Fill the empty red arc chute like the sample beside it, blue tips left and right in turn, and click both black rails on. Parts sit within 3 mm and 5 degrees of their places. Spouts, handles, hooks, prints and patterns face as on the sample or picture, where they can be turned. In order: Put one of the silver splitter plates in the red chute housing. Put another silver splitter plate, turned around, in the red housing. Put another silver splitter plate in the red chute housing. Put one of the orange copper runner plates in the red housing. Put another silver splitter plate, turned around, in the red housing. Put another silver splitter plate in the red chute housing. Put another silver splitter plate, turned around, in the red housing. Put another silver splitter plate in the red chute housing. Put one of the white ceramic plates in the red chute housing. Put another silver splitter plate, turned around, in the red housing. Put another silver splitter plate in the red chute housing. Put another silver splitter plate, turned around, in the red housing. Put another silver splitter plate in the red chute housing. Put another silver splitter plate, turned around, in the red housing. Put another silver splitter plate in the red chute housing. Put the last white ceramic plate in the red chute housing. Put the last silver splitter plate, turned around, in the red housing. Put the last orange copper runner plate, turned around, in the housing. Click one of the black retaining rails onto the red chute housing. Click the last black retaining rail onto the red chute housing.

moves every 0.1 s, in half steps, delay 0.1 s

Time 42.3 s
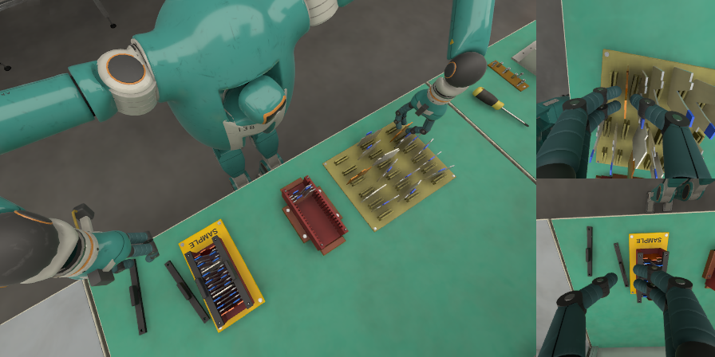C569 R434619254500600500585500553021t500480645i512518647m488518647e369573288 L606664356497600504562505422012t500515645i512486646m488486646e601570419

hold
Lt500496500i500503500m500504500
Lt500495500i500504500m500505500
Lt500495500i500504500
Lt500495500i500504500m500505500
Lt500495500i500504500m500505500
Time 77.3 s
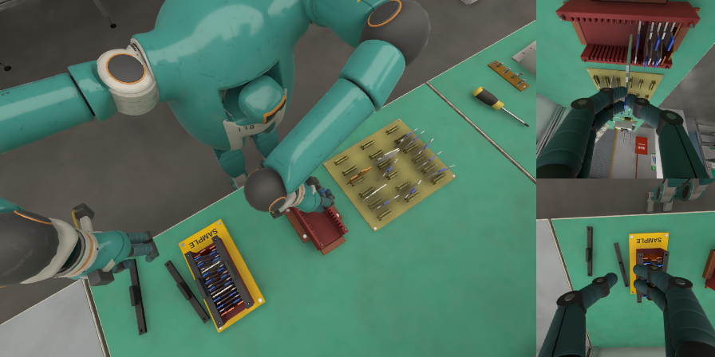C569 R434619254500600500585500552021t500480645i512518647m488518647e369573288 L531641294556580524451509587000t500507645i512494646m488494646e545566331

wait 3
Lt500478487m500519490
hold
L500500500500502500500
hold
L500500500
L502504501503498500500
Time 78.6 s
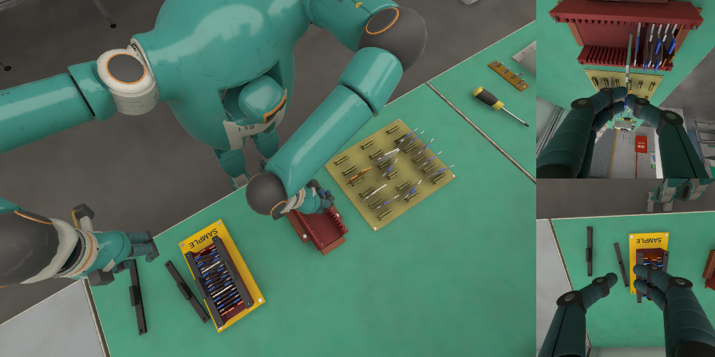C569 R434619254500600500585500553021t500480645i512518647m488518647e369573288 L531645294556579526450507587000t500508645i512494646m488494646e545569329

L499524502
L500518500
L500514500
L500510500
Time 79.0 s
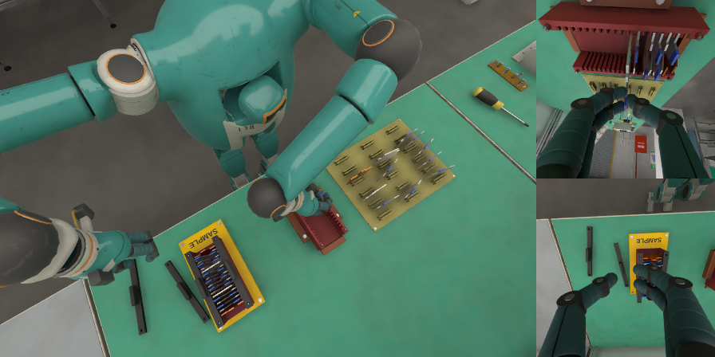C569 R434619254500600500585500553021t500480645i512518647m488518647e369573288 L531649294556579526450507587000t500508645i512494646m488494646e545572328

L500510500501500498500
L498514499502500497500
L497520498502500497500
L497526498502500497500
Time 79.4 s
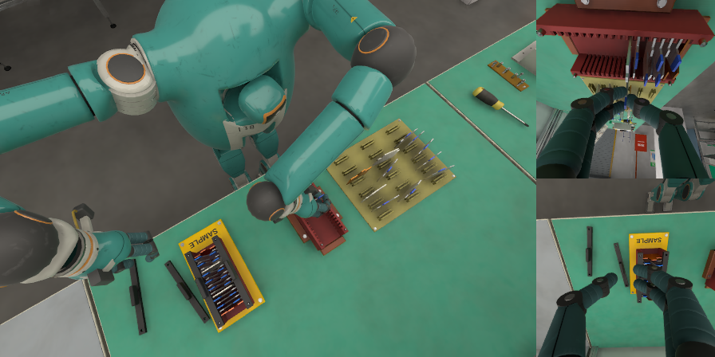C569 R434619254500600500585500552021t500480645i512518647m488518647e369573288 L531652293557578527451507587000t500508645i512494646m488494646e543574327

L498530499
L498528499
L498524499
L499516502
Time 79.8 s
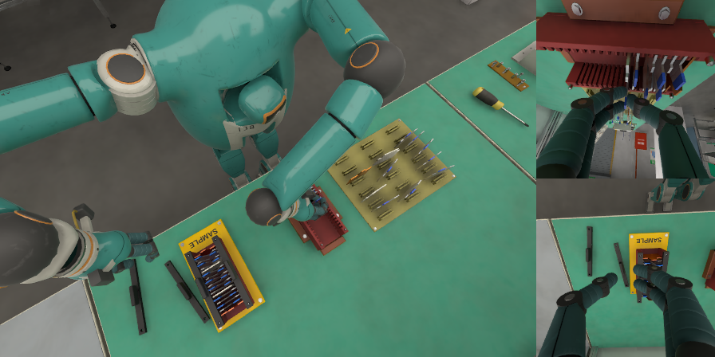C569 R434619254500600500585500553021t500480645i512518647m488518647e369573288 L531659293558577527451506587000t500508645i512494646m488494646e542579326

L500510500
L500504500
hold
hold
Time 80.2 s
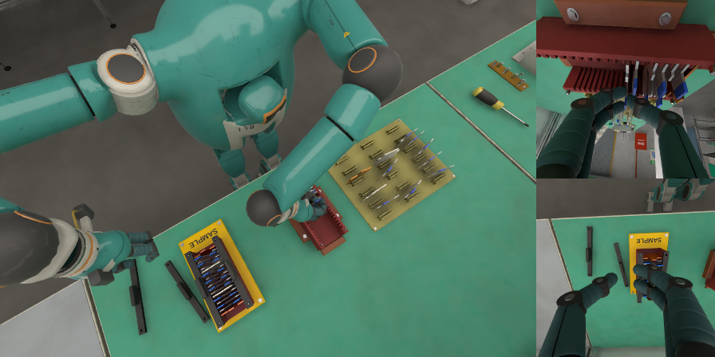C569 R434619254500600500585500553021t500480645i512518647m488518647e369573288 L531660293558577527451506587000t500508645i512494646m488494646e542580326

hold
L500498500t500488495i500510496m500510496
Lt500501500i500501500m500501500
L500496500t500502500i500499500m500499500
L500496500t500502500i500497500m500497500
L500494500t500502499i500496499m500496499
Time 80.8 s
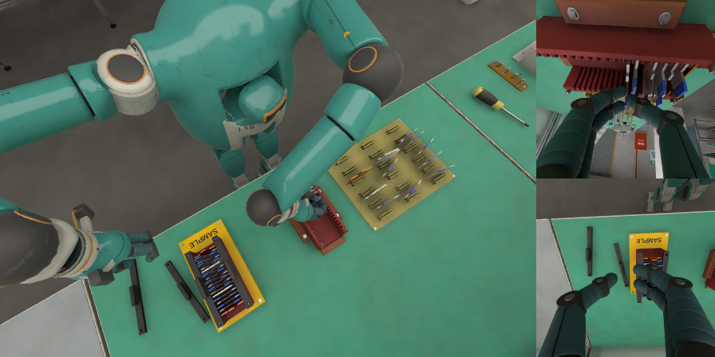C569 R434619254500600500585500552021t500480645i512518647m488518647e369573288 L531659293558577527451506587000t500510646i512493647m488493647e542579326

L500492500t500504500i500494500m500494500
L500482500
L500472500
L500462500498500499500i500498500
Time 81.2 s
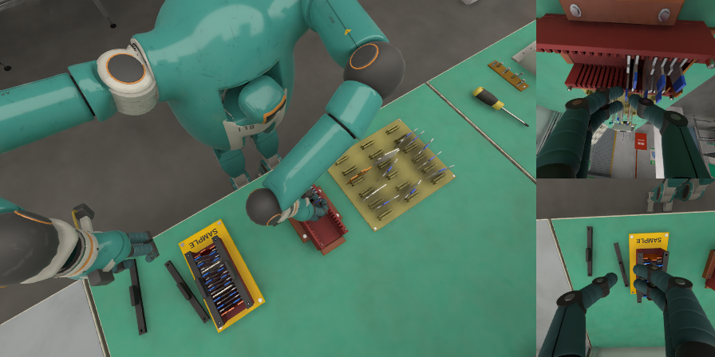C569 R434619254500600500585500553021t500480645i512518647m488518647e369573288 L531656293558577527451506587009t500514645i512488646m488487646e542577327

L504460501496496499500t500501500
L519472502480480502500
L536490506465462506500e553464526
L555498508449440510500
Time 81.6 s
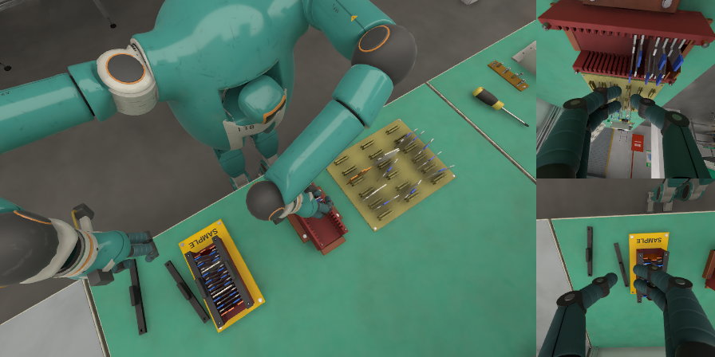C569 R434619254500600500585500553021t500480645i512518647m488518647e369573288 L533650294554580524442515580011t500515645i512486646m488487647e549570330

L568498510438420515500
L576498514437410519500
L576498514440404524500
L577498512447400529500e602484593
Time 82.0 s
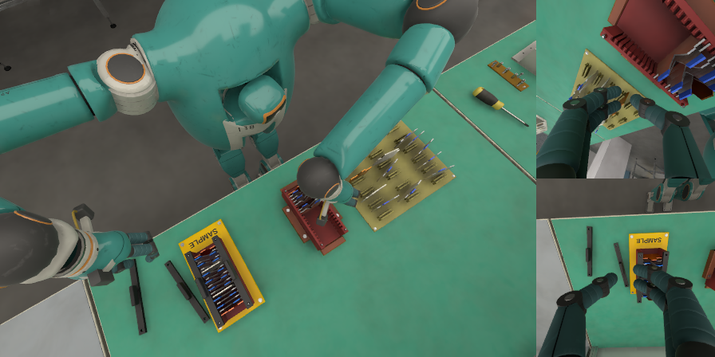C569 R434619254500600500585500553021t500480645i512518647m488518647e368573288 L548650296533594511407531521012t500515645i512486646m488487647e572563346

L575498511454400533500e591492597
L575498511463398537500e583506598
L577498512471398541500
L578498511478398544500
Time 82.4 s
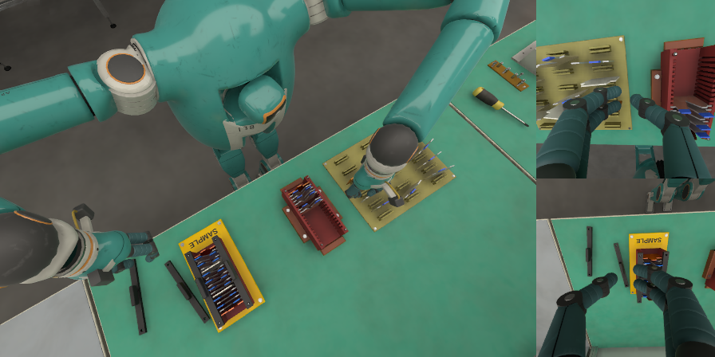C569 R434619254500600500585500552021t500480645i512518647m488518647e368573288 L564650298506600494418501443012t500515645i512486646m488486647e591564368

L578500511483398550500
L577500509491400554500
L575500511497402559500e532532573
L575502511505404562500e524534560
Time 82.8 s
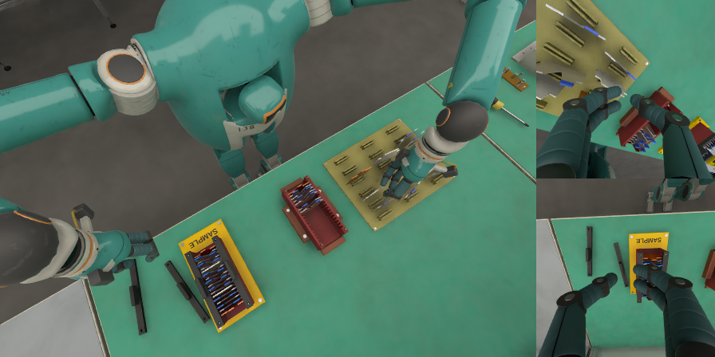C569 R434619255500600500585500553021t500480645i512518647m488518647e368573289 L581650301479595477486474404012t500515645i512486646m488486647e601571386

L577502509512408565500e520538546
L571508510515420565500e516540528
L561510507516434558500
L539514505512458540500
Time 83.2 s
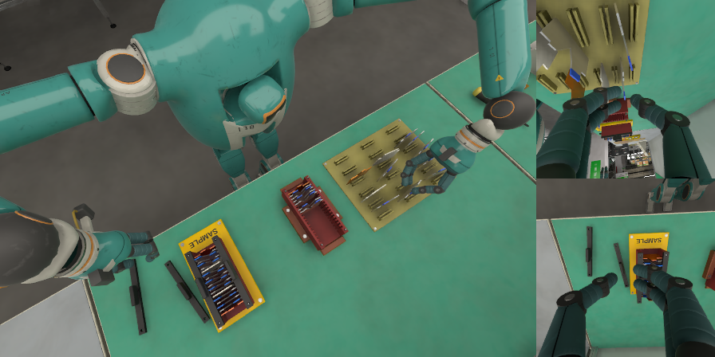C569 R434619254500600500585500552021t500480645i512518647m488518647e369573288 L596651303456581462557493418012t500515645i512486646m488486647e604579393

L519520502507480521500
L506514499502492507500
hold
hold
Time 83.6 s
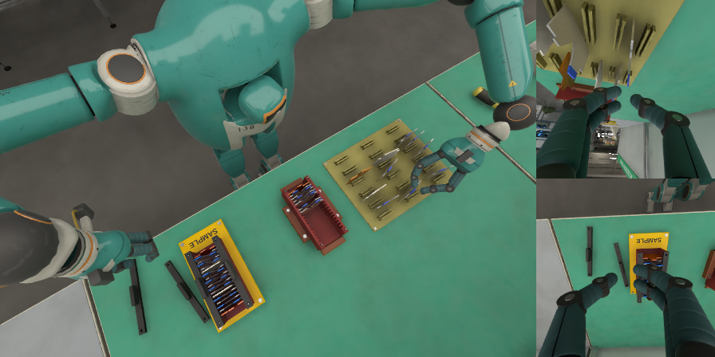C569 R434619254500600500585500552021t500480645i512518647m488518647e368573288 L600653303451576458569505428012t500515645i512486646m488486647e605582393

hold
hold
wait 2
L500510500
L500522500
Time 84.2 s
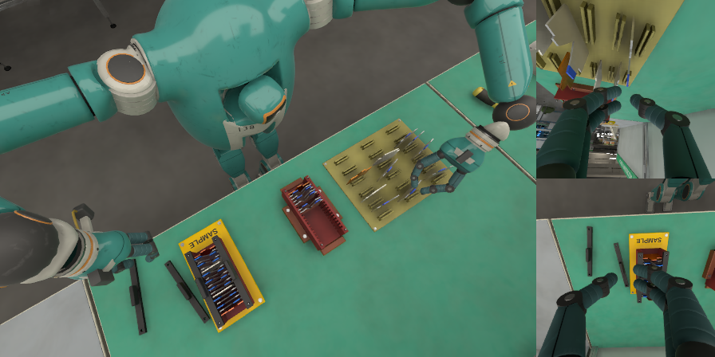C569 R434619254500600500585500553021t500480645i512518647m488518647e369573288 L600654303451576458569505428012t500515645i512486646m488486647e605583393

L500534500
L500538500501500498500
L500532500
L500520500
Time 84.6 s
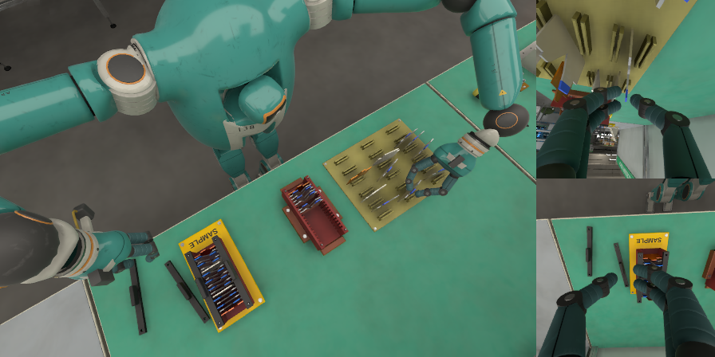C569 R434619254500600500585500553021t500480645i512518647m488518647e369573288 L600662303451577459569505428012t500515645i512486646m488486647e605586392

L498508499
L498502499
hold
hold
Lt500495500i500505500m500505500
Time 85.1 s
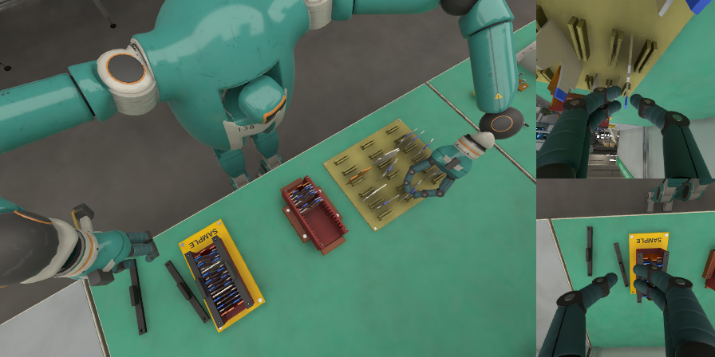C569 R434619254500600500585500553021t500480645i512518647m488518647e369573288 L600663303452577459569505428012t500515645i512486646m488486647e605587391

hold
Lt500495500m500505500
Lt500495500i500505500m500505500
Lt500495500i500505500m500505500
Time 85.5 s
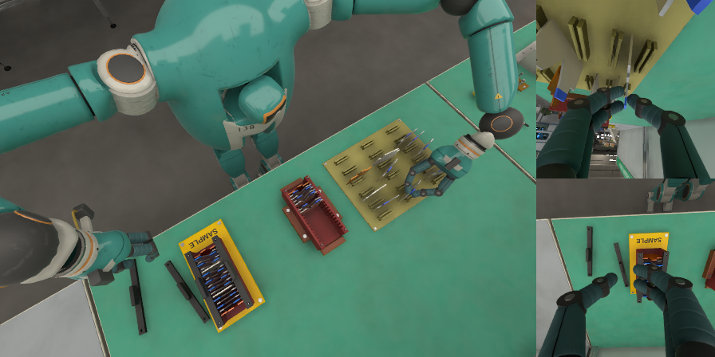C569 R434619254500600500585500552021t500480645i512518647m488518647e369573288 L600663303451577459569505428002t500510646i512491647m488491647e605587391

Lt500499500i500505500m500502500
Lt500492496i500506497m500507497
Lt500483490i500512493m500513493
Lt500475485i500517490m500519490
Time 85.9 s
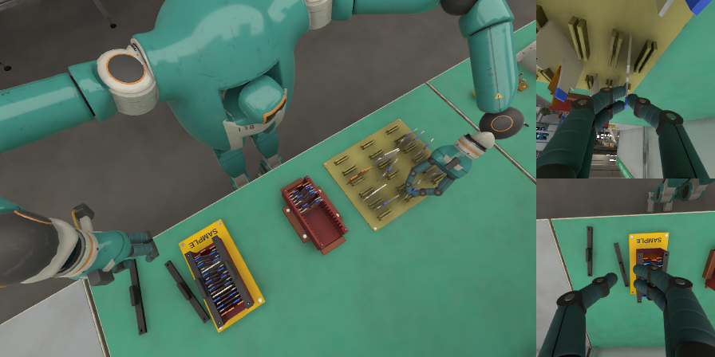C569 R434619254500600500585500552021t500480645i512518647m488518647e369573288 L600663303452577459569505428000t500508645i512493646m488493647e605587391

hold
Li500518491
hold
L500494500
L500484500
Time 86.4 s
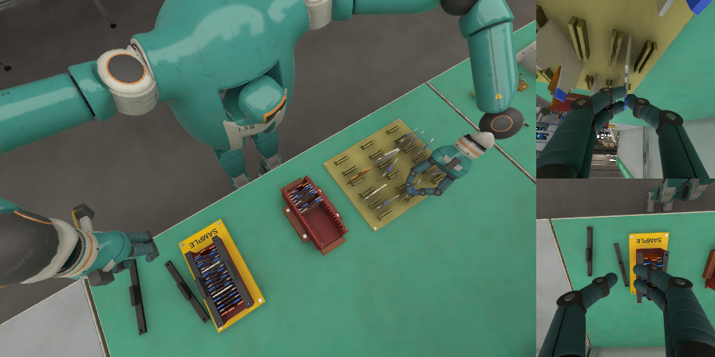C569 R434619254500600500585500553021t500480645i512518647m488518647e369573288 L600662303451577459569505428000t500507645i512494646m488494646e605587391

L500456500
L497424500
L481410498500502500500
L455420493501506498500
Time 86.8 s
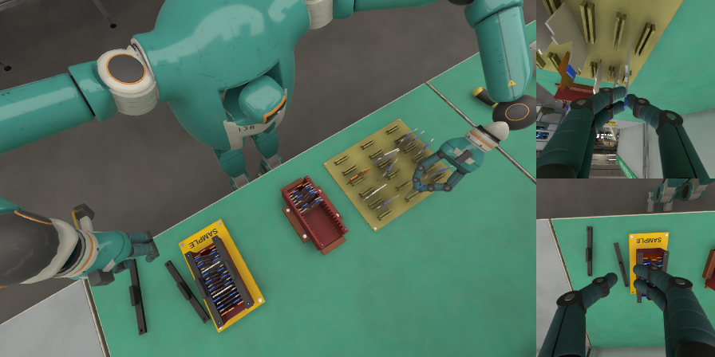C569 R434619255500600500585500553021t500480645i512518647m488518647e368573288 L598648303451577459569505428000t500507645i512494646m488494646e604580394

L423444485501508498500e489460494
L392474479503510500500e489468479
L373494474504512498500e488478463
L367502475504514498500e486482450
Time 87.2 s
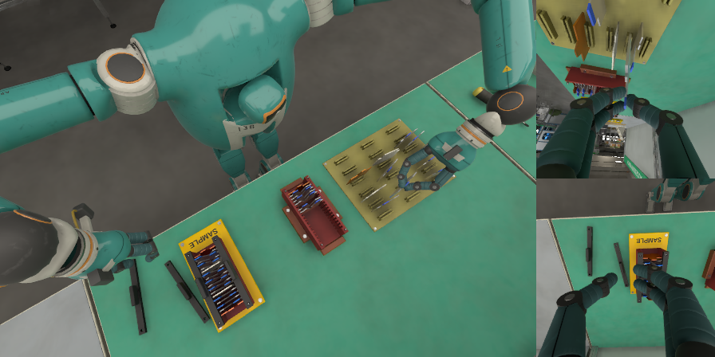C569 R434619254500600500585500552021t500480645i512518647m488518647e369574288 L576641298450579464563505423000t500507645i512494646m488494646e602573390

L369496473503514500500e480478444
L369500476503514500500e475480435
L369502476503514500500
L371498473503512500500
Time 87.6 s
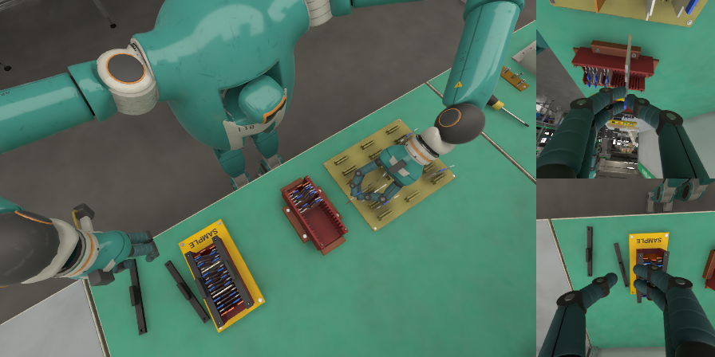C569 R434619254500600500585500553021t500480645i512518647m488518647e369573288 L547641292447580471555507417000t500507645i512494646m488494646e597568376

L383500477503512500500
L410500482502510501500
L443498488
L477500494500502500500
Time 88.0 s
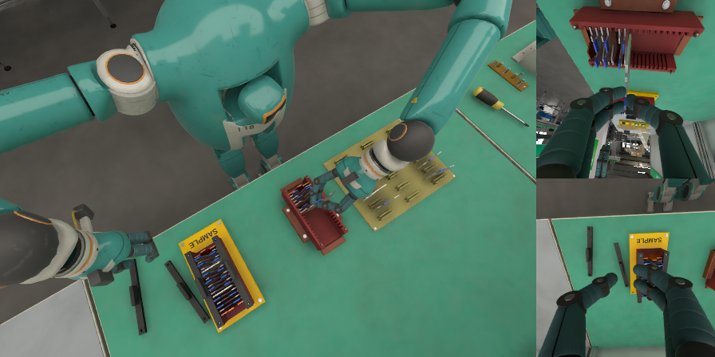C569 R434619254500600500585500553021t500480645i512518647m488518647e369573288 L527641288445580476549508413000t500507645i512494646m488494646e590566364

L496500499
hold
hold
hold
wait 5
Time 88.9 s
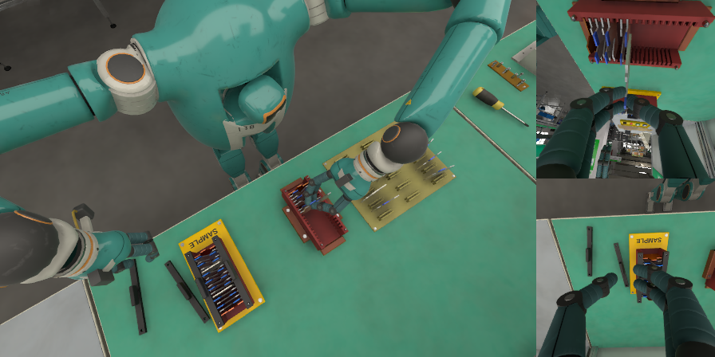C569 R434619254500600500585500552021t500480645i512518647m488518647e369573288 L526641287445580477549508413000t500507645i512494646m488494646e589566363

hold
L497506500
L497514500497500500500t500478487m500519490
L497522500
L500526500
L500528500
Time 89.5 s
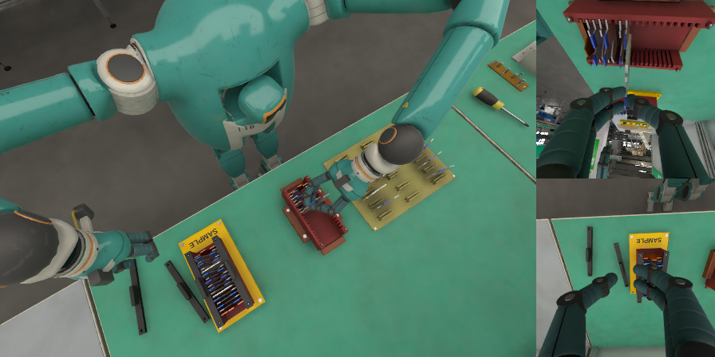C569 R434619254500600500585500552021t500480645i512518647m488518647e369573288 L526645287445580476548507413000t500507645i512494646m488494646e590569362

L500524500
L498518499
L498512499
L500510500
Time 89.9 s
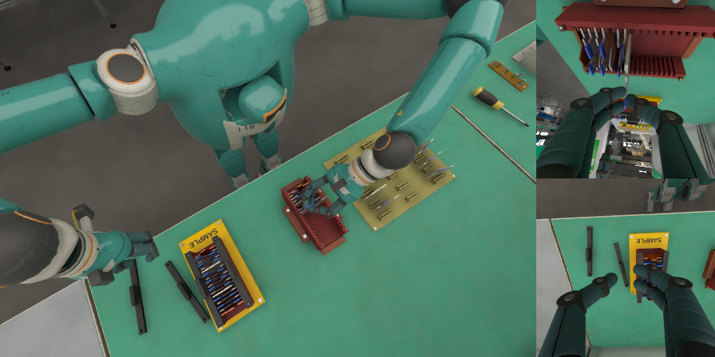C569 R434619254500600500585500553021t500480645i512518647m488518647e369573288 L526649287445580476548507413000t500507645i512494646m488494646e590571361

L502510501499500502500
L502512501498500503500
L503514502498500503500
L503518502498500503500
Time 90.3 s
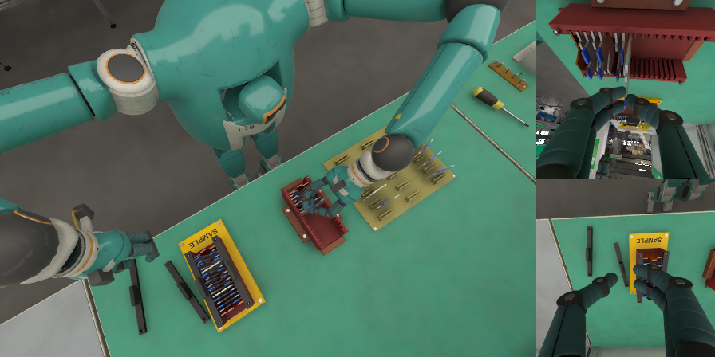C569 R434619254500600500585500553021t500480645i512518647m488518647e369573288 L526652287444579475548507413000t500507645i512494646m488494646e591573361

L502520501
L502520501
L500516500
L500512500
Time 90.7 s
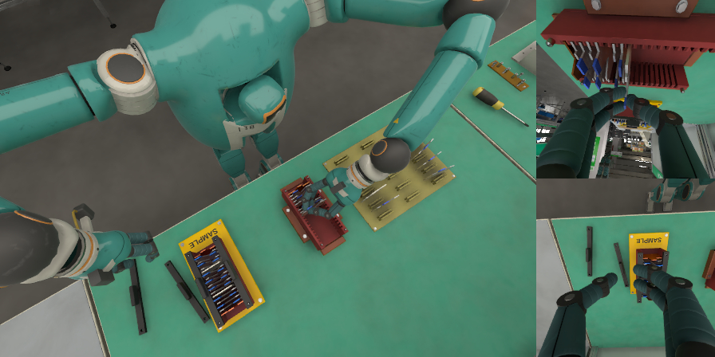C569 R434619254500600500585500553021t500480645i512518647m488518647e369573288 L526656288443578474548506413000t500507645i512494646m488494646e592576361

L500508500
hold
hold
hold
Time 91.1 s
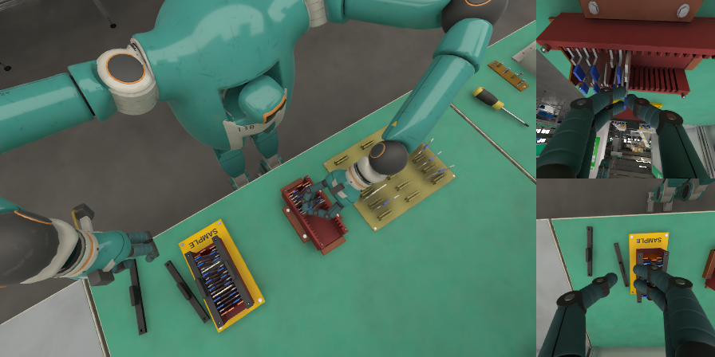C569 R434619254500600500585500553021t500480645i512518647m488518647e369573288 L526658288443578474548506413000t500507645i512494646m488494646e592577361

L500498500t500488494i500509496m500510495
L500496500t500499500i500501500m500501500
Lt500502500i500499500m500499500
L500496500t500503500i500497500m500497500
L500494500t500503499i500496499m500496499
L500492500t500504500i500495500m500494500
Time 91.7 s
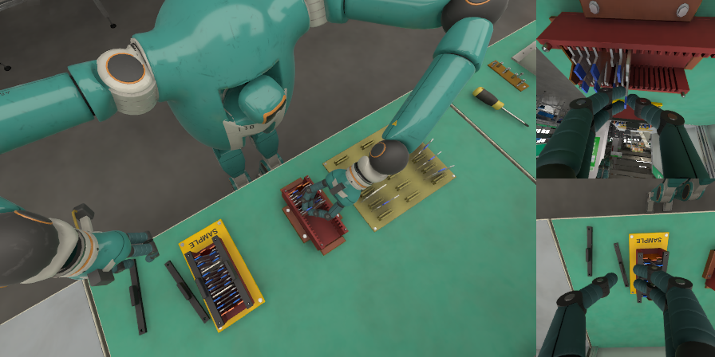C569 R434619254500600500585500553021t500480645i512518647m488518647e369573288 L526657288443578474548506413002t500510645i512492646m488491646e592576361

L500484500t500504500i500495500
L500472500
L502462501
L508460503501500498500
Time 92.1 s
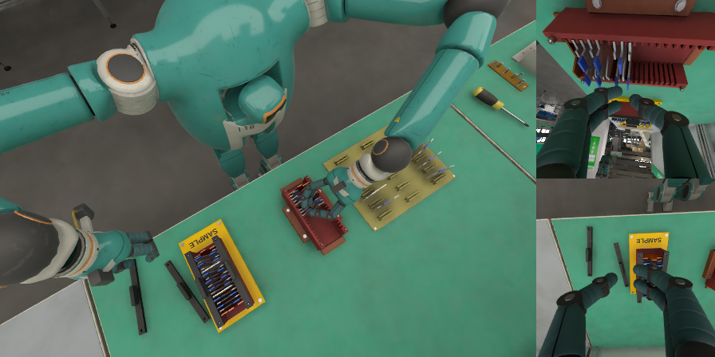C569 R434619254500600500585500553021t500480645i512518647m488518647e369573288 L526652288443578474548506413011t500514645i512487646m488486647e592573363

L528474509507500491500e494464513
L556490516513498480500
L587498525518498468500
L612500532522498459500
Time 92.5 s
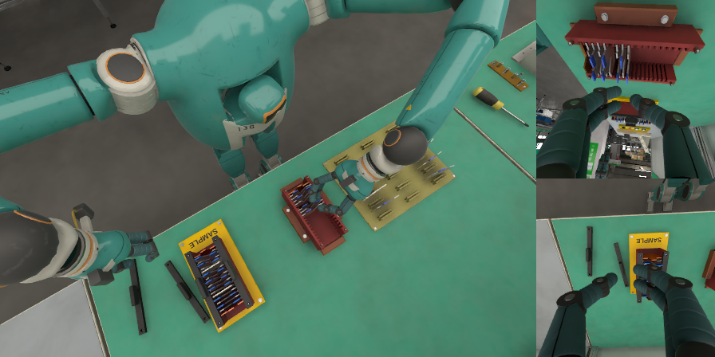C569 R434619254500600500585500553021t500480645i512518647m488518647e369573288 L535648291452585479550507414011t500515645i512486646m488486647e590565366

L625498535526498454500
L624502536526498454500
L614516533523498457500
L595530529521498463500e482486484
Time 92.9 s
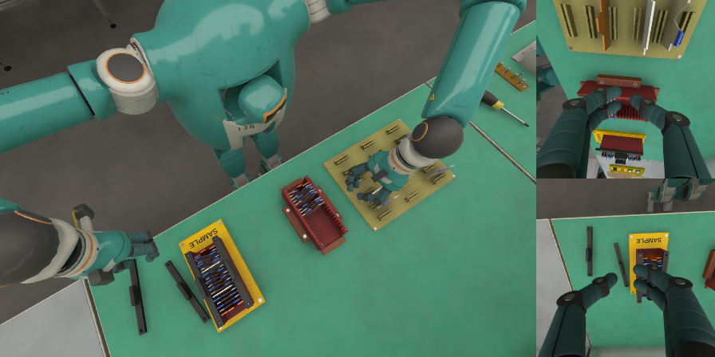C569 R434619254500600500585500553021t500480645i512518647m488518647e369573288 L562648299482598495553506416011t500515645i512486646m488486647e587557367

L562532518514500476500
L529526508506500487500
L512514501
hold
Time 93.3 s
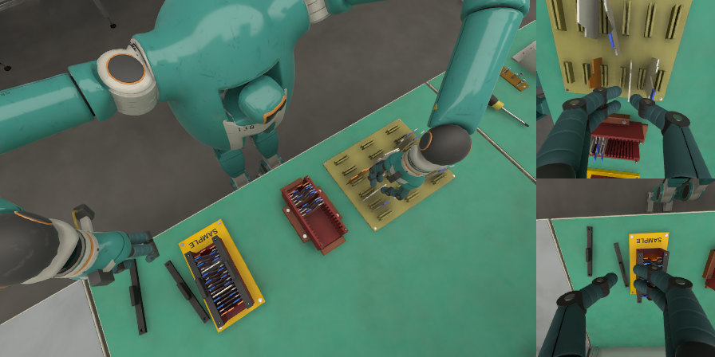C569 R434619254500600500585500552021t500480645i512518647m488518647e368573288 L574654303497600504555505417011t500515645i512486646m488486647e586558364

L500500500
hold
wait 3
L500508497
L499518494
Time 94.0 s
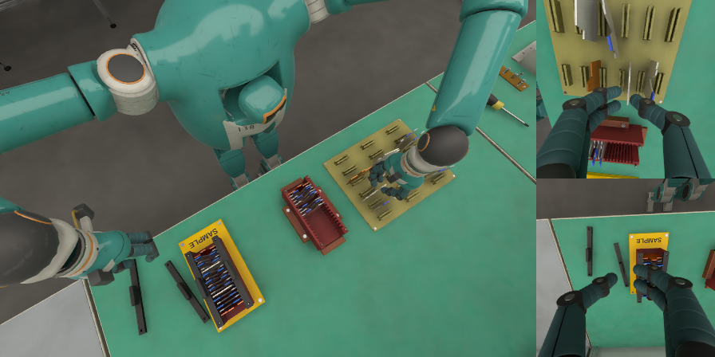C569 R434619254500600500585500552021t500480645i512518647m488518647e369573288 L575654303497600504555505417011t500515645i512486646m488486647e586558364

L498526496500502500500
L500528497
L500524500
L500514500
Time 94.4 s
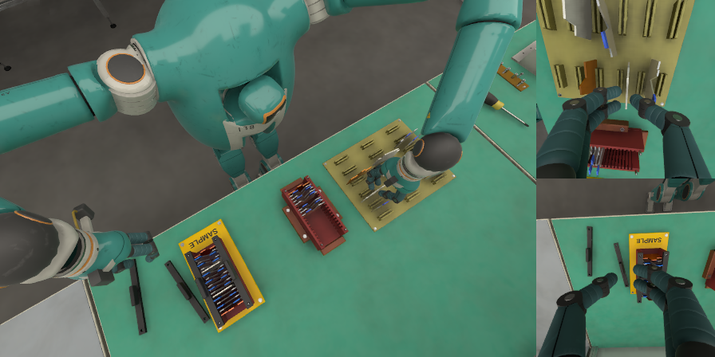C569 R434619254500600500585500553021t500480645i512518647m488518647e369573288 L574660302497600504554505416011t500515645i512486646m488486647e586561362

L500506500
hold
hold
Lt500497500i500503500m500504500
Lt500496500i500504500m500505500
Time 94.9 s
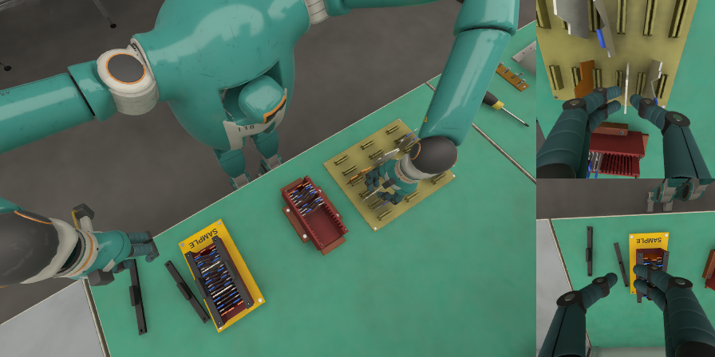C569 R434619254500600500585500553021t500480645i512518647m488518647e369573288 L574661302497600504554505416011t500514645i512486646m488486647e586561362

Lm500505500
Lt500496501i500504501m500505500
Lt500496501i500504501m500505500
Lt500496500i500504500m500505500
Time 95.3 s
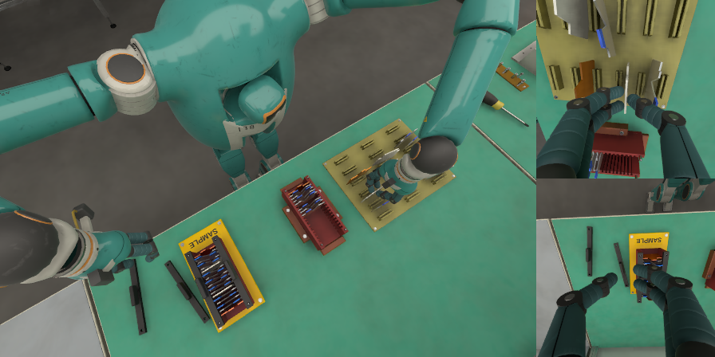C569 R434619254500600500585500553021t500480645i512518647m488518647e369573288 L574661302497600504554505416001t500510646i512491647m488492647e586561362

Lt500499499i500501499m500501499
Lt500490495i500507496m500508496
Lt500481489i500514493m500514492
Lt500476485i500519490m500519490
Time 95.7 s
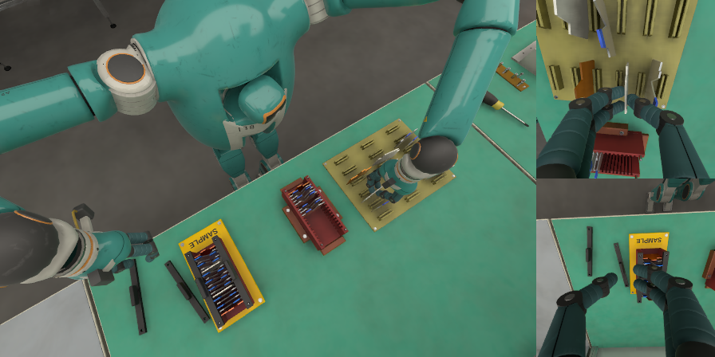C569 R434619254500600500585500553021t500480645i512518647m488518647e369573288 L574661302497600504554505416000t500508645i512492646m488494646e586561362

Lt500477486i500518491
Lt500478487
hold
L500490500
L499472502
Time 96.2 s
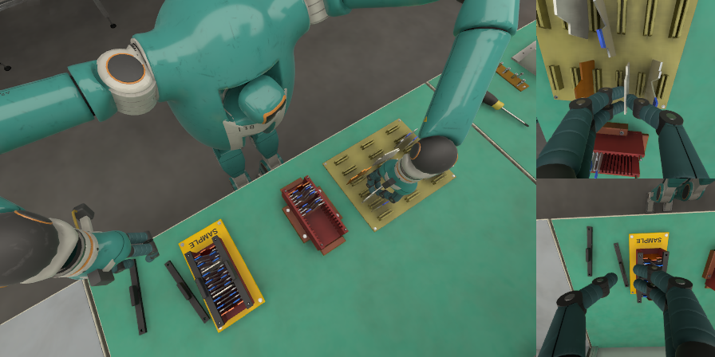C569 R434619254500600500585500553021t500480645i512518647m488518647e369573288 L574661302497600504554505416000t500507644i512493646m488494646e586561362

L494440501
L484416498501500498500
L455414493504500498500
L422430489e457456484
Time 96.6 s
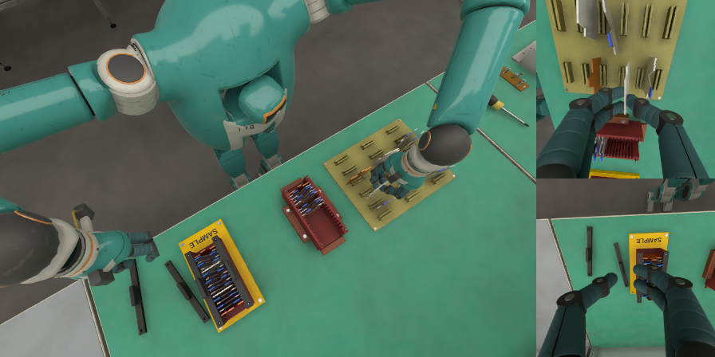C569 R434619255500600500585500553021t500480645i512518647m488518647e368573288 L572647302498600504554505416000t500507644i512493646m488494646e583553365

L393460484507502498500
L374484480507502498500
L366500479507502498500
L370500481507502498500
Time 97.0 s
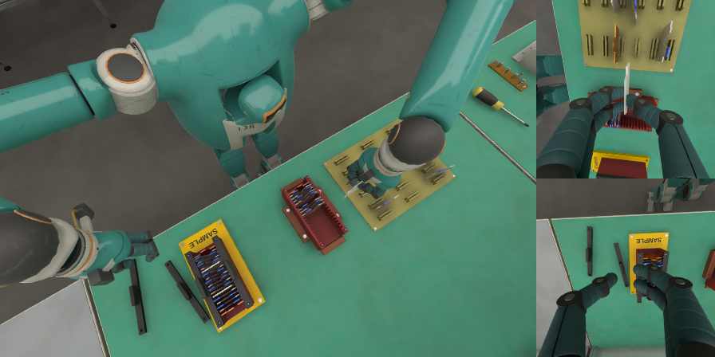C569 R434619254500600500585500553021t500480645i512518647m488518647e369573288 L547639298499600509553508416000t500507644i512493646m488494646e569548354

L390500485
L413500488503500500500
L451500492503500500500
L480502497
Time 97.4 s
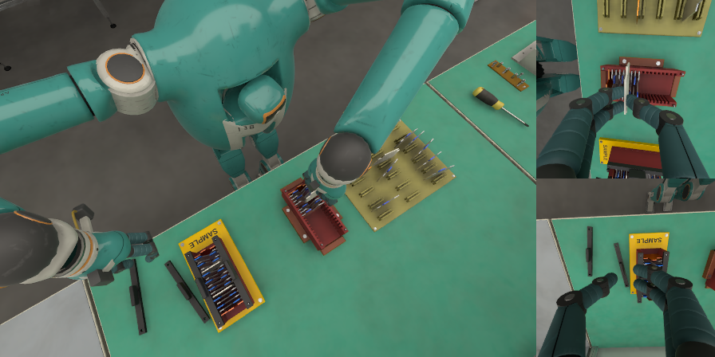C569 R434619254500600500585500553021t500480645i512518647m488518647e369573288 L525639294501599512553510416000t500507644i512493646m488494646e557548345

L496500499
L500500500
hold
hold
hold
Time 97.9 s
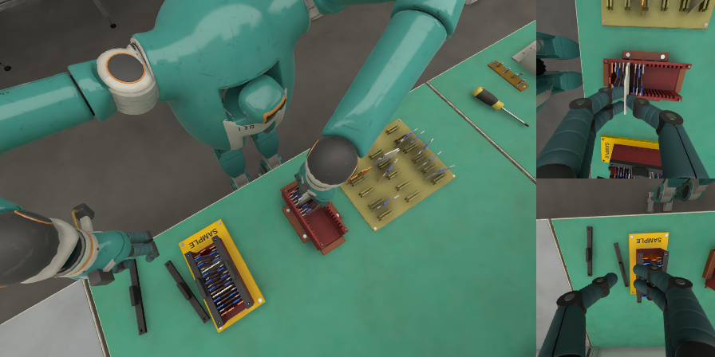C569 R434619254500600500585500553021t500480645i512518647m488518647e369573288 L524639294501599512553510416000t500507644i512493646m488494646e557548345

hold
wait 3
L500506500496504505500e503498502
L501514498495508509500
L501522498
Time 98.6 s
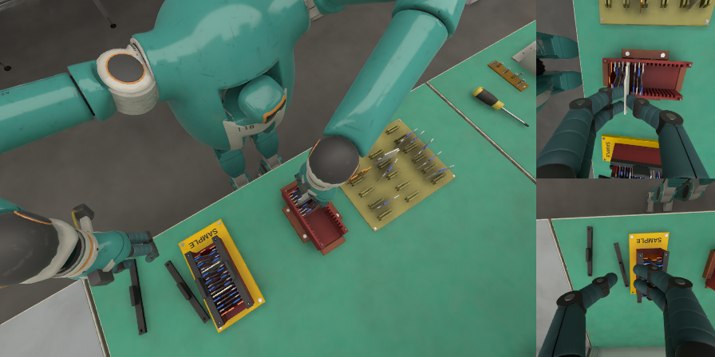C569 R434619254500600500585500552021t500480645i512518647m488518647e369573288 L524641294498599511550510414000t500507644i512493646m488494646e558549345

L501528498
L498528499
L497524500
L500518500
